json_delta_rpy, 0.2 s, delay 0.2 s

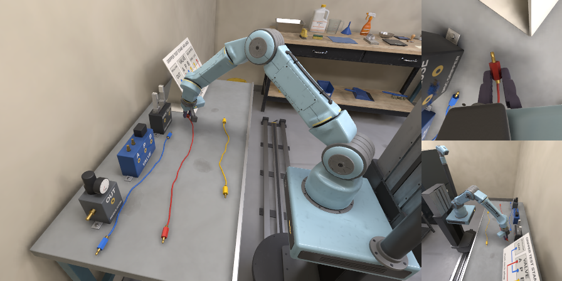R 643 -311 48, 25 -26 -93, -73 -68 0, 15. Camera 383 562 608, 12 -78 -62, -98 -18 4

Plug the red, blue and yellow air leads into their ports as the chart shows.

{"arm": {"position": {"x": -1.5, "y": -1.0, "z": 6.1}, "rotation": {"roll": -0.1, "pitch": 0.1, "yaw": 8.2}, "grip": 0.00}}
